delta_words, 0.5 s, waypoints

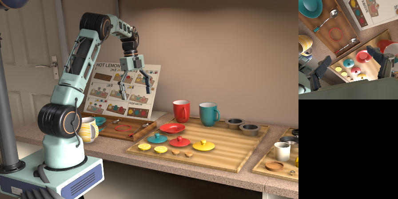R -83 442 1681, 8 99 -10, 78 0 63, 129. Base. Camera 1411, -2 27 96, 100 6 0

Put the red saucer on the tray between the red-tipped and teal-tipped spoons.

R right 106 up 28 near 43 tipaway 4 cw 14 tipleft 3 B500500500
